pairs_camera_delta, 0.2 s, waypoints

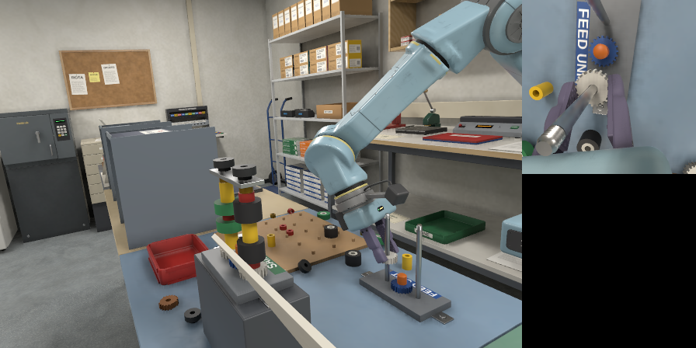R 205 137 592, 40 90 -16, -73 21 -65, 30. Camera 344, -8 -97 -22

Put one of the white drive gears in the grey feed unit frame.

position x=+2 y=+25 z=+6 rotation rx=+0.1 ry=+0.0 rz=+0.1 grip=-29
